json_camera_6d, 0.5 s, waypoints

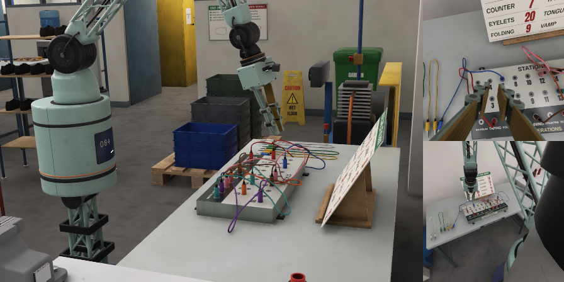R 227 -50 1826, 34 92 20, -57 36 -74, 21. Base. Camera 633, -4 -96 -26
{"arm": {"position": [0.227, -0.050, 1.826], "rotation": [0.753, -0.137, -0.644, -0.566, 0.365, -0.739], "gripper": 0.021}, "base": [0.000, 0.000, 0.000]}

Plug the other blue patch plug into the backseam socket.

{"arm": {"position": [0.245, -0.088, 1.997], "rotation": [0.789, 0.425, -0.443, -0.590, 0.324, -0.740], "gripper": 0.066}, "base": [0.000, 0.000, 0.000]}
